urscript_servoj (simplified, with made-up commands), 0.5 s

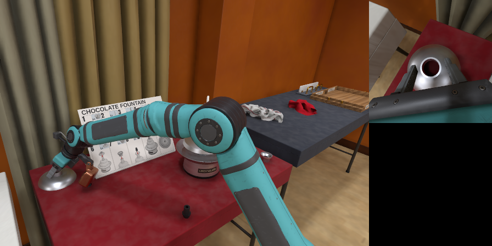R joints -35 30 84 21 31 148, 852 602 46, 38 49 -79, 79 -61 0, 62. Camera -94 521 637, 81 -43 -40, -44 -89 5
servoj([-0.6098, 0.5302, 1.4605, 0.3652, 0.5363, 2.5831])
rq_move(112)

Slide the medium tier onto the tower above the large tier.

servoj([-0.6099, 0.5308, 1.4591, 0.3614, 0.5384, 2.5855])
rq_move(178)
